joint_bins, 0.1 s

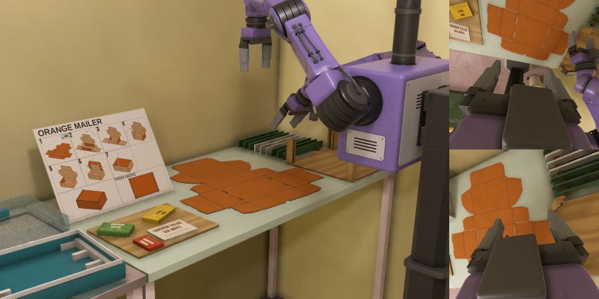R joints 104 55 62 105 45 57 -123, 620 -251 1007, 61 3 -80, -10 -99 -11, 94. L joints 136 -9 41 49 14 -110 72, 558 -8 1252, 0 0 -100, 0 -100 0, 94. Torso joints 826. Base. Camera -693 1466 1554, 65 -70 -29, -73 -69 1

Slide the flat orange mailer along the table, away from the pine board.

128 128 128 127 130 131 122 255 128 128 128 128 128 128 128 255 128 128 128 128
